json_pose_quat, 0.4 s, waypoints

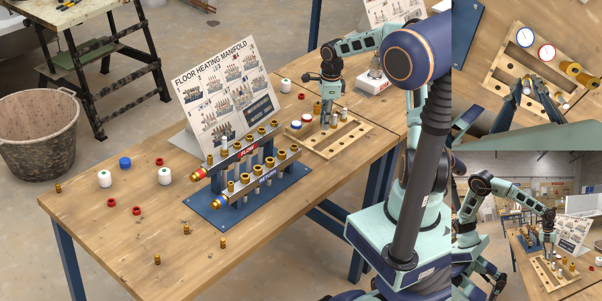R 579 -109 66, 1 0 -100, 90 -43 1, 25. Base. Camera -743 958 1253, 70 -36 -62, -46 -89 0
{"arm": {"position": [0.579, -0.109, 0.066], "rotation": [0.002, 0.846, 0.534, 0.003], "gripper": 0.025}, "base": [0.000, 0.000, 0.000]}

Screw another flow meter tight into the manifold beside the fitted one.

{"arm": {"position": [0.569, -0.053, 0.152], "rotation": [-0.001, 0.627, 0.779, 0.004], "gripper": 0.001}}
